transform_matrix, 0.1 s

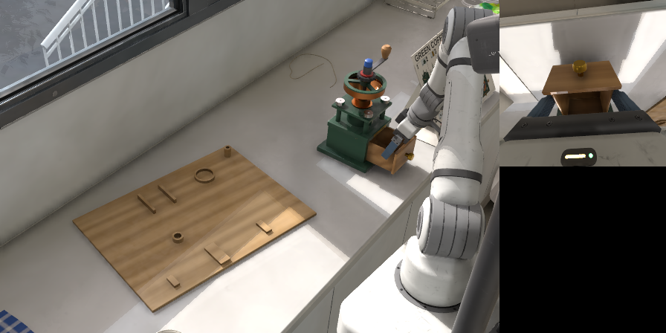R 435 -444 79, 37 3 -93, -8 100 0, 101. Base. Camera -281 953 1233, 52 -57 -64, -73 -69 2
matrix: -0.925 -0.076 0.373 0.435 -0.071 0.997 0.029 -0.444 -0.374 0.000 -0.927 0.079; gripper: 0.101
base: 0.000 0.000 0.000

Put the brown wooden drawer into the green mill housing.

matrix: -0.924 -0.077 0.374 0.437 -0.071 0.997 0.029 -0.443 -0.375 0.000 -0.927 0.080; gripper: 0.091
